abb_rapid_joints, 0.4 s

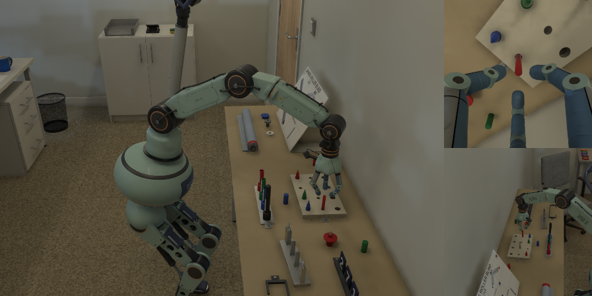R joints 12 43 62 2 65 -45, 604 -127 885, 0 0 -100, 84 54 0, 35, tips 0 -25 146, 22 13 147, -22 13 146. Torso joints 207. Base. Camera 588 -1475 1793, -23 84 -49, 97 26 -1
MoveAbsJ [11.6,43.0,61.6,2.1,65.1,-45.3], vmax, fine, tool0;
g_MoveTo 35.1;
Set_thumb [0.0,-25.5,146.5];
Set_index [21.8,12.8,146.6];
Set_middle [-22.4,13.0,146.4];
Set_torso [207.0];
Set_base [0.0,0.0,0.0];

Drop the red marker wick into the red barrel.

MoveAbsJ [11.6,43.0,62.2,2.1,64.3,-45.3], vmax, fine, tool0;
g_MoveTo 33.9;
Set_thumb [0.0,-22.9,146.5];
Set_index [19.8,11.4,146.6];
Set_middle [-20.4,12.0,146.3];
